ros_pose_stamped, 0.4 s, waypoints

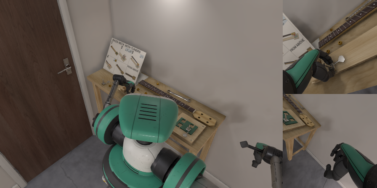R 391 -376 1068, 0 0 -100, 98 22 0, 18, tips 17 24 106, 17 70 108, 7 43 74, -10 41 66, -21 39 59. L 485 537 897, -1 0 -100, -100 -9 1, 22, tips 15 -29 124, 23 -67 125, 6 -66 125, -10 -41 57, -21 -41 52. Base. Camera -319 -311 1890, 56 51 -65, 67 -74 0
right_pose: {position: {x: 0.3911, y: -0.3765, z: 1.0682}, orientation: {x: 0.624, y: 0.781, z: 0.001, w: 0.002}}
right_gripper: {position: 0.0177}
right_thumb: {thumb_x: 0.0166, thumb_y: 0.0240, thumb_z: 0.1063}
right_index: {index_x: 0.0170, index_y: 0.0698, index_z: 0.1077}
right_middle: {middle_x: 0.0065, middle_y: 0.0434, middle_z: 0.0737}
right_ring: {ring_x: -0.0101, ring_y: 0.0406, ring_z: 0.0657}
right_little: {little_x: -0.0211, little_y: 0.0395, little_z: 0.0592}
left_pose: {position: {x: 0.4849, y: 0.5373, z: 0.8968}, orientation: {x: 0.737, y: -0.676, z: -0.005, w: 0.005}}
left_gripper: {position: 0.0222}
left_thumb: {thumb_x: 0.0150, thumb_y: -0.0289, thumb_z: 0.1238}
left_index: {index_x: 0.0234, index_y: -0.0665, index_z: 0.1249}
left_middle: {middle_x: 0.0058, middle_y: -0.0657, middle_z: 0.1249}
left_ring: {ring_x: -0.0102, ring_y: -0.0412, ring_z: 0.0568}
left_little: {little_x: -0.0215, little_y: -0.0408, little_z: 0.0516}
base: {forward: 0.0000, left: 0.0000, turn_left: 0.000}

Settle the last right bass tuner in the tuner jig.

right_pose: {position: {x: 0.3910, y: -0.3766, z: 1.0684}, orientation: {x: 0.624, y: 0.781, z: 0.001, w: 0.003}}
right_gripper: {position: 0.0180}
right_thumb: {thumb_x: 0.0165, thumb_y: 0.0241, thumb_z: 0.1063}
right_index: {index_x: 0.0176, index_y: 0.0701, index_z: 0.1077}
right_middle: {middle_x: 0.0065, middle_y: 0.0433, middle_z: 0.0734}
right_ring: {ring_x: -0.0102, ring_y: 0.0406, ring_z: 0.0658}
right_little: {little_x: -0.0207, little_y: 0.0395, little_z: 0.0593}
left_pose: {position: {x: 0.4850, y: 0.4817, z: 0.9632}, orientation: {x: 0.669, y: -0.743, z: -0.005, w: 0.003}}
left_gripper: {position: 0.0076}
left_thumb: {thumb_x: 0.0179, thumb_y: -0.0553, thumb_z: 0.1134}
left_index: {index_x: 0.0225, index_y: -0.0540, index_z: 0.1213}
left_middle: {middle_x: 0.0053, middle_y: -0.0520, middle_z: 0.1193}
left_ring: {ring_x: -0.0102, ring_y: -0.0432, ring_z: 0.0558}
left_little: {little_x: -0.0215, little_y: -0.0418, little_z: 0.0506}
